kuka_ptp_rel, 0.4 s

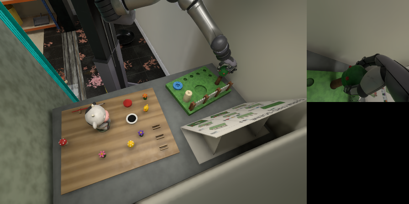R joints 109 -12 -27 65 -98 25 119, 674 -174 135, 2 5 -100, 100 3 2, 43, tips 12 9 104, 20 63 106, 5 65 105, -8 36 47. Torso joints 826. Base. Camera 387 -808 702, -9 53 -84, 98 19 1

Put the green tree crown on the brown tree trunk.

PTP_REL {A1 -1.84, A2 1.14, A3 1.39, A4 -1.05, A5 2.04, A6 -1.37, A7 -2.90}
GRIP(28.4)
